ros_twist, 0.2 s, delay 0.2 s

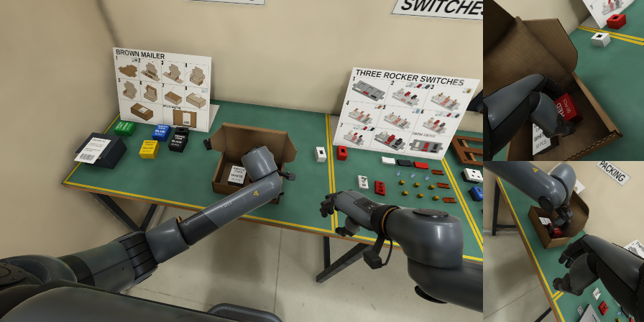R 387 -177 981, 5 6 -100, 83 55 7, 33, tips 17 22 124, 26 71 124, 6 71 125, -15 72 121. L 567 12 879, -1 1 -100, -100 3 1, 50, tips 17 -13 124, 26 -79 124, 6 -79 124, -14 -42 56. Base. Head 10 52. Camera 124 13 1513, 61 11 -79, 17 -98 0

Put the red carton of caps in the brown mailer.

right_twist: {linear: {x: 0.000, y: 0.000, z: 0.000}, angular: {x: 0.00, y: 0.00, z: 0.00}}
right_gripper: {position: 0.033}
right_thumb: {thumb_x: 0.000, thumb_y: 0.000, thumb_z: 0.000}
right_index: {index_x: 0.000, index_y: 0.000, index_z: 0.000}
right_middle: {middle_x: 0.000, middle_y: 0.000, middle_z: 0.000}
right_ring: {ring_x: 0.000, ring_y: 0.000, ring_z: 0.000}
left_twist: {linear: {x: 0.002, y: 0.003, z: -0.045}, angular: {x: 0.00, y: 0.00, z: 0.00}}
left_gripper: {position: 0.035}
left_thumb: {thumb_x: 0.000, thumb_y: 0.000, thumb_z: 0.000}
left_index: {index_x: 0.000, index_y: 0.000, index_z: 0.000}
left_middle: {middle_x: 0.000, middle_y: 0.000, middle_z: 0.000}
left_ring: {ring_x: 0.000, ring_y: 0.000, ring_z: 0.000}
cmd_vel: {linear: {x: 0.000, y: 0.000}, angular: {z: 0.00}}
head: {pan: 0.00, tilt: 0.00}
